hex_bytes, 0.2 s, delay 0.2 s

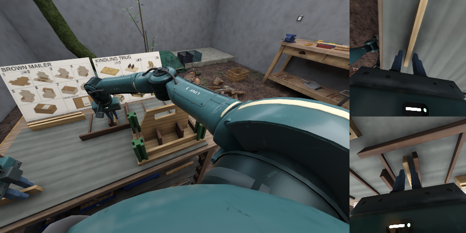R -329 434 459, -8 98 19, -92 0 -38, 16. L -499 445 116, 0 100 -1, -39 1 92, 26. Base. Head -43 43. Camera 489, 0 68 73, 100 0 0

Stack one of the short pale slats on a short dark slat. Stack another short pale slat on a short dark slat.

7FB801805800800800DAF800800800800800800C3A800800800800800
